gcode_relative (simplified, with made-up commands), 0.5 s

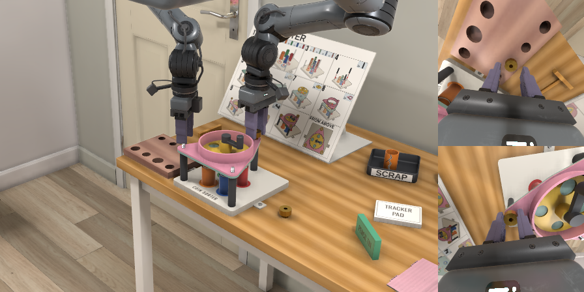R 307 0 111, 0 0 -100, -100 -6 0, 28. L 248 204 47, 0 0 -100, 87 49 -1, 42. Base. Camera -777 -927 770, 64 63 -44, 70 -71 2

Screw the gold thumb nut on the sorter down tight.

T1 G91 G1 X-0.7 Y-0.3 Z-0.4 A0.0 B0.0 C-58.9 S0.0
